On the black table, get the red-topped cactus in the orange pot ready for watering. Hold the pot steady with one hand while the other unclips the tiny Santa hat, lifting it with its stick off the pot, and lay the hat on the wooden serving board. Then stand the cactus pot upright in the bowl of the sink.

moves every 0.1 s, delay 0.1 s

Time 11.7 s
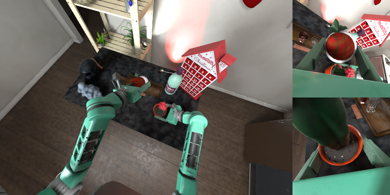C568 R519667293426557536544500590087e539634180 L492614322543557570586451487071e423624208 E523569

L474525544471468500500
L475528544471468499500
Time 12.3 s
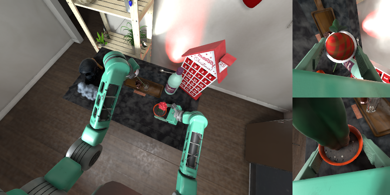C568 R519667293426557536544501590087e539634180 L478631347508590543570465562071e439612244 E523569

L485547532478475500500
L487549529480477500500
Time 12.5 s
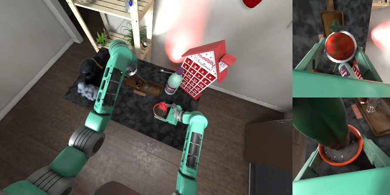C568 R519667293426557536544501590087e539634180 L475639354501596527556477580071e442606255 E523569

L490552524482480499500
L492553520485483499500
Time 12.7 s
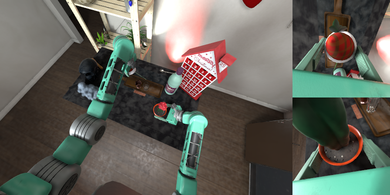C568 R519667293426557536544501590087e539634180 L472649360497599513543489590071e443600266 E523569

L494553514490488499500
L496553510
